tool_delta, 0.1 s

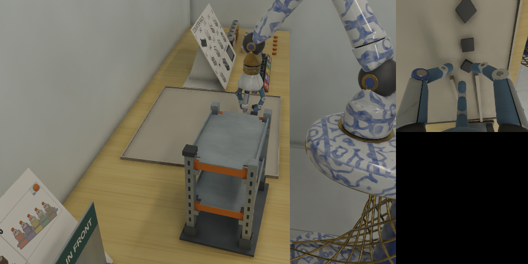R 183 688 1200, 0 100 0, 61 1 -79, 40, tips 0 -28 147, 24 14 147, -24 14 147. Base. Camera 749, 0 55 84, 100 0 0

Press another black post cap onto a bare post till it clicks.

R500500500500500500501i500500500m500500500 B500500500
